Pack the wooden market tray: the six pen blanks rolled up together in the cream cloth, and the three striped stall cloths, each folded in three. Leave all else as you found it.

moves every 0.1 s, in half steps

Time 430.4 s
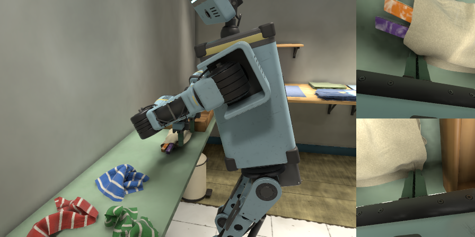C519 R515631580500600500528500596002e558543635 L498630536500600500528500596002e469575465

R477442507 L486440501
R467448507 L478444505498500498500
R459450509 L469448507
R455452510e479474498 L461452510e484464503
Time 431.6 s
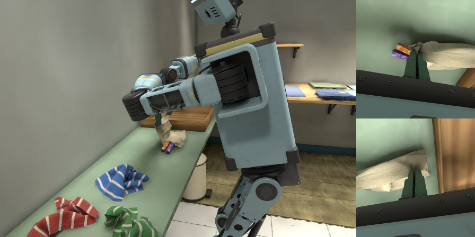C519 R483608588501600499528500596002e543533632 L470606543500600499528501596002e463559467

R438506515 L440506517
R440518515 L444518516
R444530516 L448528515
R446534516 L448534515e512496520
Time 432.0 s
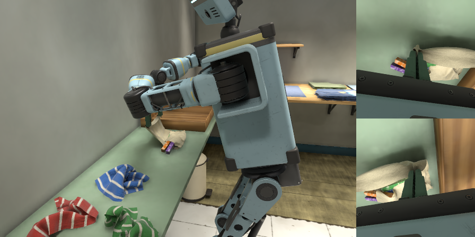C519 R469611591501600500528500596002e533535628 L457610547500600499528501596002e464558470

R446534516 L450536515e513496524
R448534513 L452532514
R459530511 L461528510
R469516509 L471516508
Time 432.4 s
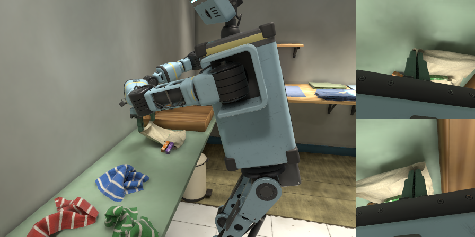C519 R458619594501600500528500596002e525539623 L447617550500600499528501596002e467557476

R487508505 L487508505
hold
R500500500
hold
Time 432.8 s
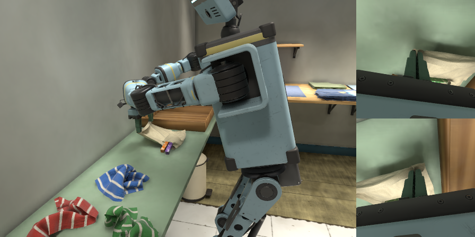C519 R457619595500600500528500596002e524539622 L445618550500600499528500596002e468557477

R498502500 L498502500
R496512501 L496512501
R494524501 L494524499
R492536502 L492536500
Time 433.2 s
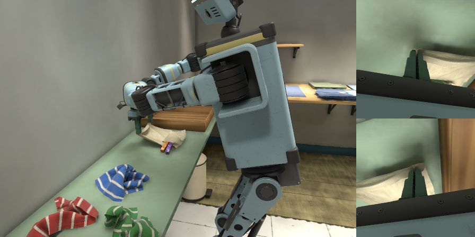C519 R456622595500600500528500596002e523541621 L444621550500600499528500596002e469558478

R492542502e487516488 L496542501
R505544497e495514495 L507542496
R519538494 L519538494
R535532491 L532534489
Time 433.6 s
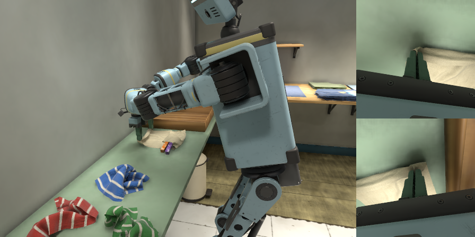C519 R457631595501600500527500596002e522544620 L446630549500600499528501596002e471563478

R539522490 L536526488
R533518491 L533520491
R523512495 L521512493
L511506496
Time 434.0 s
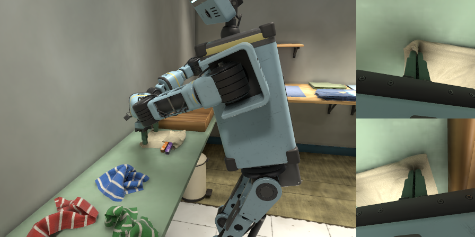C519 R464635593500600500528500596002e526546623 L452634548500600500528501596002e470567474

R504502499
hold
hold
R500500500500500500528 L500500502500500500528
hold
